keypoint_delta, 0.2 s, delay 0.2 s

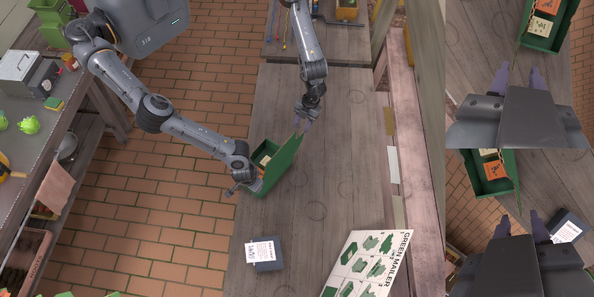R 13 1170 557, 16 97 20, 75 1 -66, 40. L 227 1166 820, -17 97 -19, -80 -3 59, 40. Base. Camera 1408, -8 85 53, 100 9 0

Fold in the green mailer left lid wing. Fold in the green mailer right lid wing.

R500500501 L514504495500501505493499497 B500500500
